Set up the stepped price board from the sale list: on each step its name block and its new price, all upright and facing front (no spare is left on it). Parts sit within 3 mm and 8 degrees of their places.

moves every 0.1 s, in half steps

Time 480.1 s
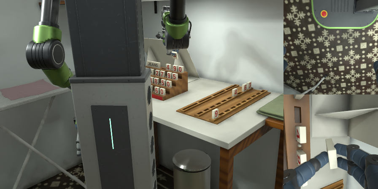C519 R542584660528583549554445563005t500491644i512513646m488513646e539548558 L431659540501600502473502404126t500575645i512426647m488426647e419546493

R388504555492536518500
R412534540484530516500t500526485m500475488
R447548526475520516500
R476546514465512515500
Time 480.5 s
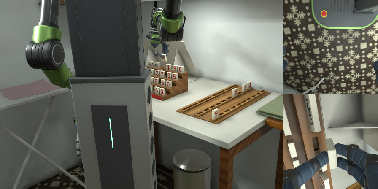C519 R529588666528589535568456558005t500490644i512513646m488513646e534541570 L431659540501600502473502404126t500575645i512426647m488426647e419546493

R493540508459504516500
R501536503456500517500
R502532501463500514500
R501524498472500510500
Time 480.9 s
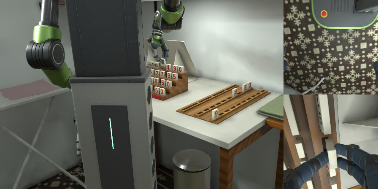C519 R528595667521597514572475565005t500490644i512513646m488513646e535530583 L431659540501600502473502404126t500575645i512426647m488426647e419546493

R499514497
R500506496
hold
R502498496499500502500
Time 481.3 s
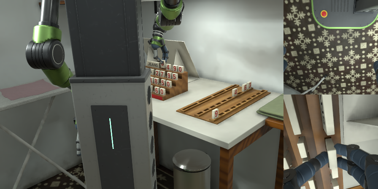C519 R528596666519598509572479566005t500490644i512513646m488513646e535526587 L431659540501600502473503404126t500575645i512426647m488426647e419546493

hold
hold
R501500498
hold
hold
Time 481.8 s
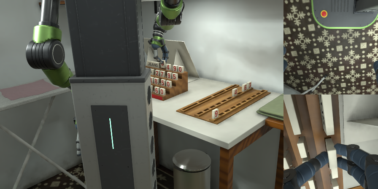C519 R528596667519598509572480566005t500490644i512513646m488513646e535525588 L431659540501600502473502404126t500575645i512426647m488426647e419546493

hold
R502502496
R502508496503498499500
R502512496i500474486m500475487
R502514496
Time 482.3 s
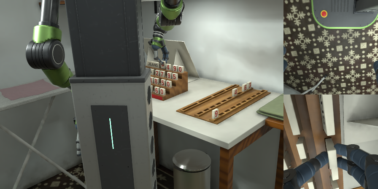C519 R528598666519598510571479567005t500490644i512513646m488513646e535526587 L431659540501600502473502404126t500575645i512426647m488426647e419546493

R502514496
R501514498
R501514498
R499510497
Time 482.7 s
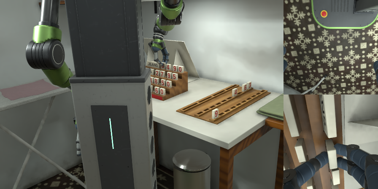C519 R528600666519598510571479567005t500490644i512513646m488513646e535525588 L431659540501600502473503404126t500575645i512426647m488426647e419546493

Rt500525486
R499502497
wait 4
R502498496
hold
R504498497
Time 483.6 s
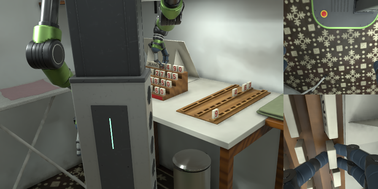C519 R528601666519598510571479567005t500490644i512512646m488513646e535525588 L431659540501600502473502404126t500575645i512426647m488426647e419546493

hold
hold
hold
Rt500515494i500485494m500485494
R502500496501500498500t500501500i500498500m500498500
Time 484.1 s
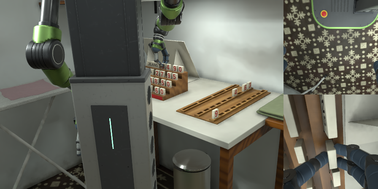C519 R529601666519598510571479567006t500490645i512513646m488513646e535525588 L431659540501600502473503404126t500575645i512426647m488426647e419546493

Rt500499500i500501500m500501500
Rt500498500i500503500m500503500
Rt500498499
Rt500499499
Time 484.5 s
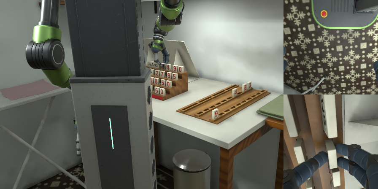C519 R529601666520597511571478567011t500487645i512515647m488516647e535525587 L431659540501600502473502404126t500575645i512426647m488426647e419546493

hold
Rt500498500i500499500m500499500
R499488497t500492501i500505500m500504500
R499472497502500501500t500492501m500505500
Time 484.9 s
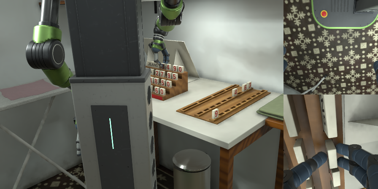C519 R529601666520597511571478567015t500484645i512516647m488516646e535526587 L431659540501600502473503404126t500575645i512426647m488426647e419546493

R495458488506504501500
R485450469512508502500t500497500
R475448445520512504500t500497500i500503500m500503500
R465450414528514504500t500489500i500511500m500511500
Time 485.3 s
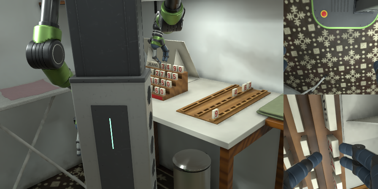C519 R527594663519597515574476563026t500478645i512521647m488521647e535534579 L431659540501600502473502404126t500575645i512426647m488426647e419546493

R455456386531514506500t500483500i500517500m500517500
R448460366531512506500
R446466358529510505500
R444476357528508504500
